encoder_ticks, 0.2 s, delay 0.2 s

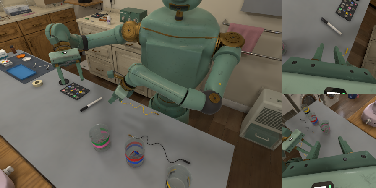R joints 40 71 -1 115 -105 87 -44, 519 -325 218, 51 58 -64, 75 -66 0, 60. L joints 82 -2 -75 95 -138 80 -15, 432 -206 86, 5 -63 -78, -99 -11 3, 34. Torso joints 209. Camera 905 130 593, -70 -28 -65, -38 93 0
2507,2851,2040,3356,856,3038,1544,60,2982,2028,1197,3131,478,2962,1877,34,209

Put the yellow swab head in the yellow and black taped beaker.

2508,2851,2039,3356,855,3038,1545,60,2892,2015,1139,3186,476,2868,1822,34,209
